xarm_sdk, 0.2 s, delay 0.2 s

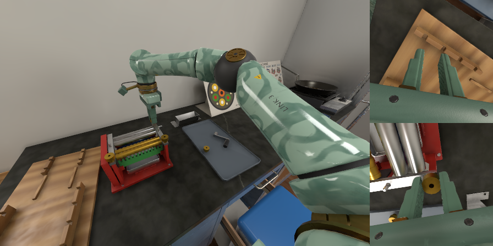R 612 -142 1067, -1 1 -100, 100 5 -1, 23. L 388 342 1060, 0 1 -100, 97 26 0, 22. Base. Head -29 34. Camera 160 -43 1349, 72 -41 -56, -49 -87 0
right.set_servo_cartesian([612.4, -142.0, 1067.1, -179.4, -0.6, 92.7])
right.set_gripper_position(181)
left.set_servo_cartesian([388.4, 342.0, 1060.2, -179.9, -0.5, 105.0])
left.set_gripper_position(166)
base.move(0.0, 0.0, 0.0)
head.move(-29.5, 34.4)

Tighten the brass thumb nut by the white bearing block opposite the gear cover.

right.set_servo_cartesian([614.2, -142.0, 1067.0, -179.6, -0.5, 119.5])
right.set_gripper_position(266)
left.set_servo_cartesian([388.7, 342.0, 1060.0, -179.9, -0.5, 105.0])
base.move(0.0, 0.1, 0.0)
head.move(-29.4, 34.4)
